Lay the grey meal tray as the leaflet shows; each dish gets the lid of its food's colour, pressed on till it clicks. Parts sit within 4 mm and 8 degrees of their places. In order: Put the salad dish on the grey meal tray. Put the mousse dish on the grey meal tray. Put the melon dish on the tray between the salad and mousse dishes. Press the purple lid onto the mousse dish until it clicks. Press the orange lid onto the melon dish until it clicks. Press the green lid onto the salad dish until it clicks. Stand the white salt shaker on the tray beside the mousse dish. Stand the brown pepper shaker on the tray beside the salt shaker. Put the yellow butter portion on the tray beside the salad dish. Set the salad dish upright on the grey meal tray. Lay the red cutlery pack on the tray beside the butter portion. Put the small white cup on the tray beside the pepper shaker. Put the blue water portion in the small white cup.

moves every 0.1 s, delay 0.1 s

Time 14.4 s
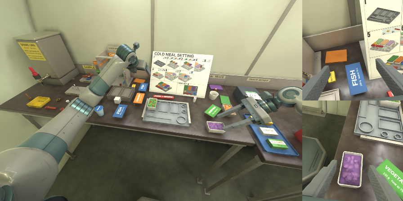C542 R587626341432573508511500599070e659573255 L481597428518570569597500474102e414598338

R492519499
R496510499500501500480
hold
R499498499
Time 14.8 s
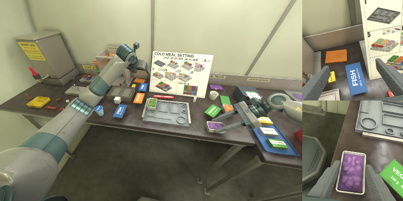C542 R585632341432573507511501599054e659575256 L481597428518570569597500474102e414598338

R499487499
R497473500500501500500
R490457508501508500500
R480452516500516500500
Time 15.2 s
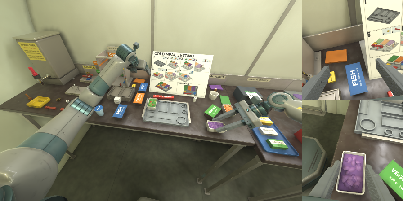C542 R585627341432573508512501599054e659573255 L481597428518570569597500474102e414598338

R469462525500526500500
R462477531500532500500
R461490533501534500500
R462495533501534500500
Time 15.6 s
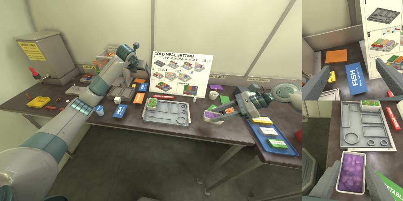C542 R575616350438574527541500591054e659569259 L481597428518570569597500474102e414598338

R464497531501533501500
R464498530501532501500
R464498529500533501500
R463499531500535500500
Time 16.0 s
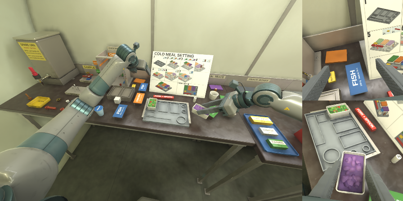C542 R563616360453574549572500570054e654570270 L481597428518570569597500474102e414598338

R462499533500537500500
R462500534501538500500
R462502533501539500500
R463505531501539500500
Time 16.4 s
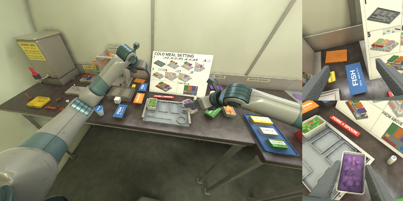C542 R551616371476574563594500535054e638576292 L481597428518570569597500474102e414598338

R465508528501538500500
R471510522501533500500
R478509516501525500500
R488506508500515499500
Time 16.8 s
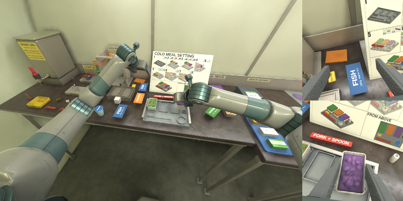C542 R540619381504573568600500494054e615582311 L481597428518570569597500474102e415598338

hold
hold
hold
hold
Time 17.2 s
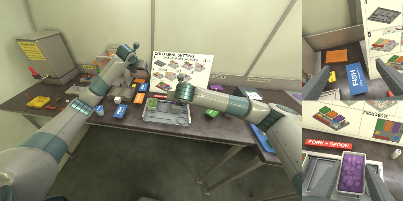C542 R538620382511573567599500485054e611583313 L481597428518570569597500474102e415598338

R500499499
hold
hold
R501499498
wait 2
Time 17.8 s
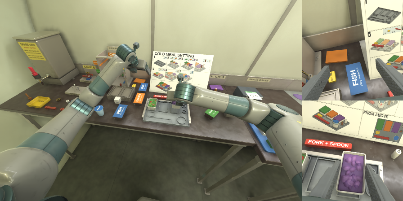C542 R538620382510573567599500485054e611583313 L481597428518570569597500474102e415598338

hold
R500506499
R500514499
R501521499501501500500
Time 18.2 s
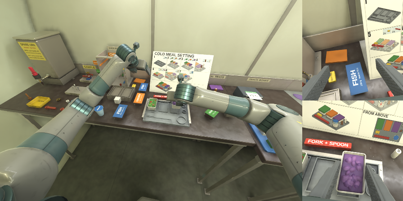C542 R538622382510573567599499485054e611584313 L481597428518570569597500474102e415598338

R501522499
R500519499
R500515499
R500508499
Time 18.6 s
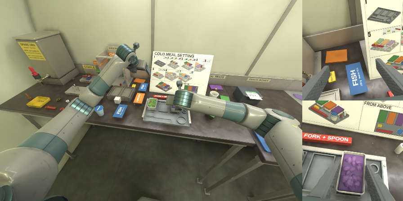C542 R538629382511573568599500484054e611589311 L481597428518570569597500474102e415598338

R500504499500500500510
R500501499500500500507
R500498499
R500485499
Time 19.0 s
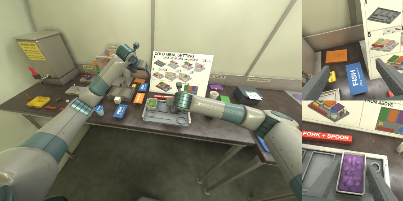C542 R538631382511573568599500484061e611590311 L481597428518570569597500474102e415598338

R504472498
R520464495e519477496
R541465492500500500517e537477483
R562476488501501500500e552482468
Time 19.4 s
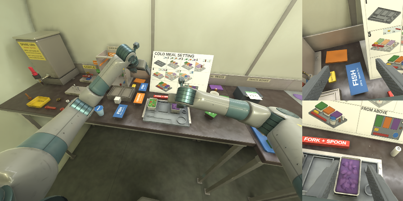C542 R544621381511573568599500484066e616584310 L481597428519570569597500474102e415598338

R574487486e561487455
R579496485501501500500
R580499485501501500500
R580500485501501500500
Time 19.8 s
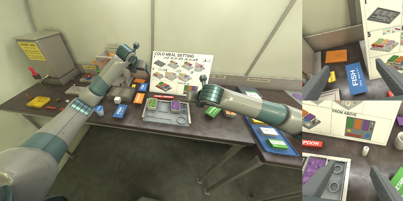C542 R568618377511572568599500483078e636580294 L481597428518570569597500474102e414598338

R580499485502501500500e550491435
R580500485e545488434
R580500485e540485434
R578503485501501500500e532487438
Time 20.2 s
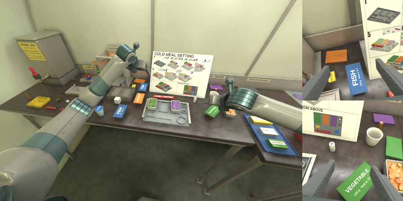C542 R595619373512571569599500483078e652576271 L481597428518570569597500474102e414598338

R573506486501501500500e526489442
R559508488e518493454
R544508491501501500500e511495468
R525505495
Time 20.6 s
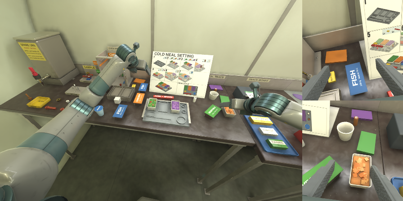C542 R617621369512570570598501482078e660573254 L481597428518570569597500474102e414598338

hold
hold
hold
hold
hold
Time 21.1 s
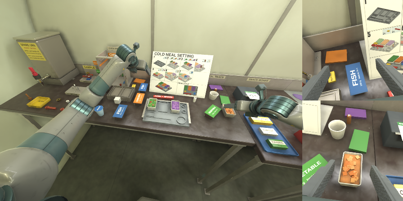C542 R620622369513570570598501481078e661573252 L481597428518570569597500474102e414598338

R498498499
R497498499
hold
hold
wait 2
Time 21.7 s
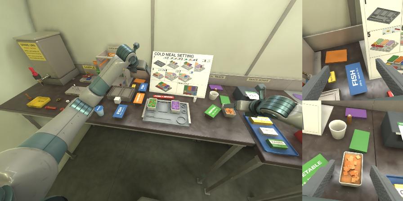C542 R620622369513570570598501481078e661573252 L481597428518570569597500474102e414598338

R501508509500500499483
R502517517
R502526519
R502527513
R501519506
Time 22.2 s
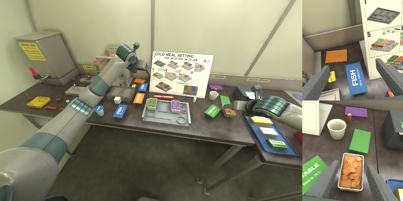C542 R621628374513570570598500481061e659576256 L481597428518570569597500474102e414598338

R500509501501500499489
hold
R499498499
R499488499
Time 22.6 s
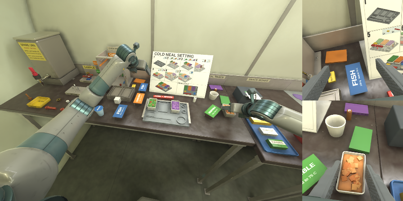C542 R621632375514570571598500481054e658578257 L481597428518570569597500474102e414598338

R496474499
R485457501e499484512
R470450502e495483523
R450460504500499500500e487492537
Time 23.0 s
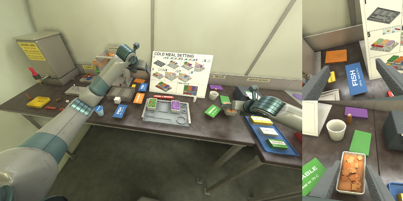C542 R620625375514570571598500481054e658575257 L481597428518570569597500474102e414598338

R435477506e480503547
R425491508e472510556
R422497508500499500500
R421498508
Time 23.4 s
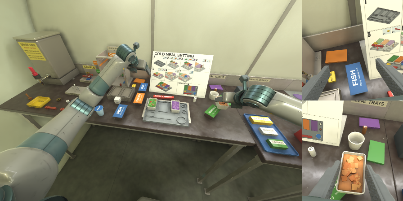C542 R601615377513570570598500482054e653574270 L481597428518570569597500474102e414598338

R421498507
R420499507500499500500e452512559
R420499507e447509558
R421499508e444507555
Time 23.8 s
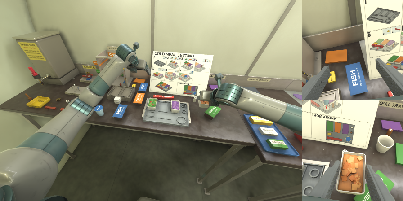C542 R572615380512570570599500483054e635579295 L481597428518570569597500474102e414598338

R421499507500499500500e439507552
R421499507e438507547
R422501507e434507543
R424505507501499500500e437501538
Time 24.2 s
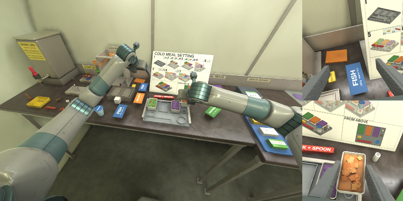C542 R545616382512570570599499484054e614581312 L481597428518570569597500474102e415598338

R429509506e441494533
R443511505e453494524
R459510503
R478506501500499501500
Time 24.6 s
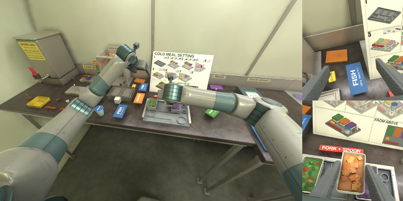C542 R523619385512570571599499484054e596580321 L481597428518570569597500474102e415598338

R490502499
hold
hold
hold
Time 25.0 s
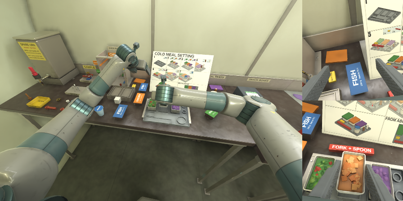C542 R519620385511570571599500485054e594580321 L481597428518570569597500474102e415598338

hold
hold
R501499499
R503499499
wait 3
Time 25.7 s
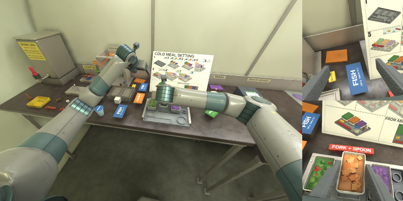C542 R519621385511570571599500485054e595581321 L481597428518570569597500474102e415598338

hold
R501511498500501500500
R501522498
R501529498
R501525498
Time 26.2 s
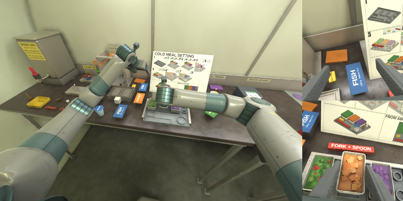C542 R519625385511570571599500484054e595584320 L481597428518570569597500474102e415598338

R500516498
R500507499500500500510
R500502499500500500507
hold
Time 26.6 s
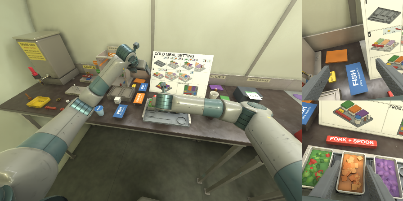C542 R519631385511570571599500484064e594587320 L481597428518570569597500474102e415598338

hold
R501497499
R501485499
R504472499e503473506
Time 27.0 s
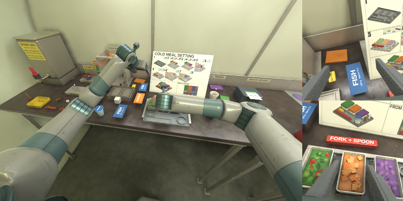C542 R519630385511570571599500484061e594586320 L481597428518570569597500474102e415598338

R521464502e519461502
R542465506501500500540e539462492
R563476510501500500540e556474479
R575487512501499500540
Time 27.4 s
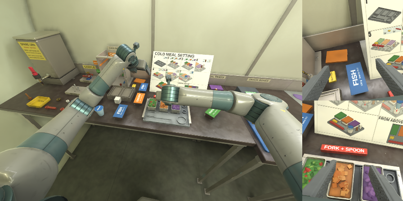C542 R530619387511569571599500484101e605575318 L481597428519570569597500474102e415598338

R580495512501499500518
R581498513502499500500
R580499513e556495458
R580499513502499499500e550494458
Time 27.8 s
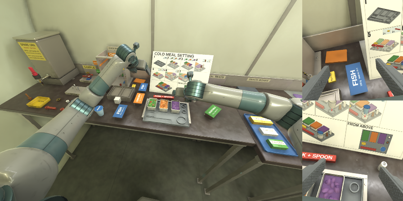C542 R553618391511569572599500485119e621573309 L481597428518570569597500474102e414598338

R581498513e546494457
R581498513501499500500e541493458
R581498513502499500500e537495458
R581498513e532494461
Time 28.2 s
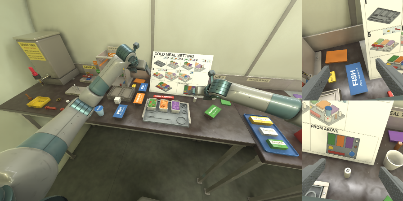C542 R584618397510567573599500487119e641570291 L481597428518570569597500474102e414598338

R580498513e527496464
R580498514502499500500e521496470
R577498519e515495478
R573498527e506496491
